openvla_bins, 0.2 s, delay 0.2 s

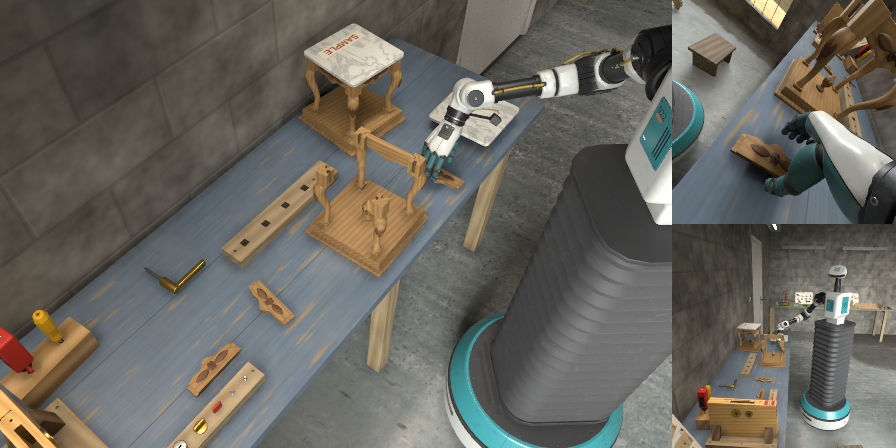R 300 -160 1680, 0 62 79, -62 61 -48, 74, tips 15 3 124, 21 91 126, 4 91 126, -13 92 122, -27 90 109. Base. Camera 1268, 0 -62 -79

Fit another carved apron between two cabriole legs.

128 129 130 128 128 128 197 128 128 128 128 128 128 128 128 128 128 128 128 128 128 128 128 128 128
